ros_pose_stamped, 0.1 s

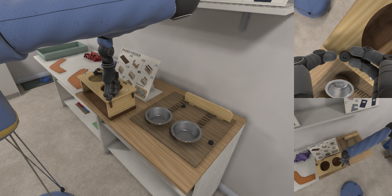R 601 -169 156, 0 0 -100, 90 43 0, 26, tips 0 -25 159, 15 24 160, -15 24 160. Base. Camera 55 -794 685, 68 48 -56, 57 -82 0
pose: {position: {x: 0.6009, y: -0.1685, z: 0.1562}, orientation: {x: -0.536, y: -0.844, z: 0.002, w: 0.001}}
gripper: {position: 0.0265}
thumb: {thumb_x: 0.0000, thumb_y: -0.0251, thumb_z: 0.1587}
index: {index_x: 0.0152, index_y: 0.0237, index_z: 0.1601}
middle: {middle_x: -0.0152, middle_y: 0.0240, middle_z: 0.1602}
base: {forward: 0.0000, left: 0.0000, turn_left: 0.000}

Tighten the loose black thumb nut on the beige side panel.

pose: {position: {x: 0.6019, y: -0.1696, z: 0.1562}, orientation: {x: -0.344, y: -0.939, z: 0.001, w: 0.001}}
gripper: {position: 0.0263}
thumb: {thumb_x: 0.0000, thumb_y: -0.0246, thumb_z: 0.1582}
index: {index_x: 0.0152, index_y: 0.0239, index_z: 0.1602}
middle: {middle_x: -0.0152, middle_y: 0.0239, middle_z: 0.1602}
